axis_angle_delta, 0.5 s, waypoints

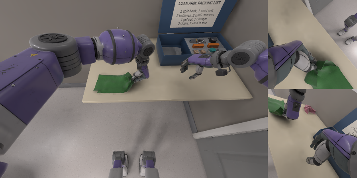R 485 -277 873, 0 0 -100, 82 57 0, 36, tips 15 22 124, 21 72 125, 4 72 125, -12 73 121. L 495 -4 800, -1 62 -79, 0 79 62, 0, tips 14 -35 125, 23 -46 124, 4 -47 126, -12 -48 122. Base. Head 0 60. Camera 156 0 1286, 50 0 -87, 0 -100 0

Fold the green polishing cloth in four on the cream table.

right position: 0.0 0.0 0.0; gripper: 3.6; thumb: 0.0 0.0 0.0; index: 0.0 0.0 0.0; middle: 0.0 0.0 0.0; ring: 0.0 0.0 0.0
left position: 0.0 -1.4 0.9; rotation: -1.00 -0.01 -0.02 1.6; gripper: 3.2; thumb: 0.1 1.6 -0.1; index: -0.1 -2.6 0.2; middle: -0.1 -2.6 0.0; ring: -0.1 -2.8 0.2
